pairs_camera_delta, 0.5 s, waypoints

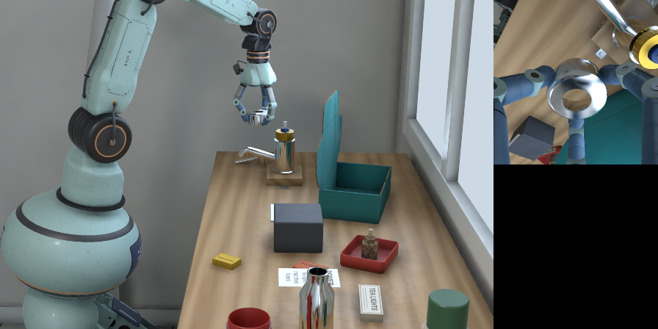R 30 -128 2098, 1 95 32, 99 -5 13, 50, tips 0 -32 145, 29 18 146, -28 17 145. Base. Camera 749, 0 -95 -32

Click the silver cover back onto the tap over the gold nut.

position x=+71 y=-12 z=+76 rotation rx=+0.3 ry=-23.8 rz=-8.2 grip=-15 thumb thumb_x=+0 thumb_y=+36 thumb_z=-19 index index_x=-43 index_y=-26 index_z=-31 middle middle_x=+42 middle_y=-25 middle_z=-30 | base forward=+0 left=+0 turn_left=+0.0
